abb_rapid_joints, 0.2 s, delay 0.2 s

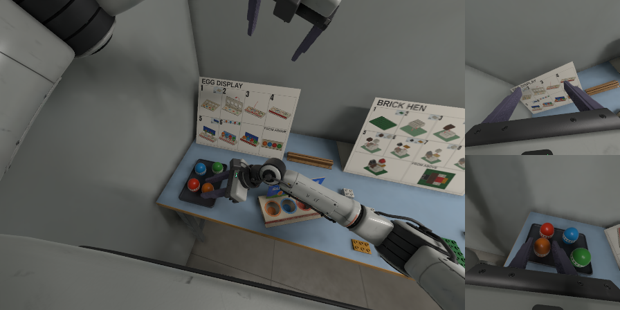R joints 44 18 -71 93 -107 47 -35, 395 152 49, -1 79 -62, 100 1 0, 50. L joints 112 3 -79 75 -117 99 48, 602 -5 450, 71 12 -70, -18 -92 -34, 112. Torso joints 395. Base. Head 10 50. Camera 146 14 560, 63 11 -77, 18 -98 0
T_ROB_R: MoveAbsJ [43.5,18.1,-70.5,93.1,-106.9,47.2,-34.9], vmax, fine, tool0;
T_ROB_R: g_MoveTo 49.7;
T_ROB_L: MoveAbsJ [112.2,3.0,-79.5,75.0,-117.2,98.8,47.7], vmax, fine, tool0;
T_ROB_L: g_MoveTo 112.2;
Set_torso [395.3];
Set_base [0.0,0.0,0.0];
Set_head [10.3,50.1];

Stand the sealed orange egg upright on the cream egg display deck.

T_ROB_R: g_MoveTo 40.7;
Set_base [-0.2,0.0,0.0];
Set_head [10.3,50.0];
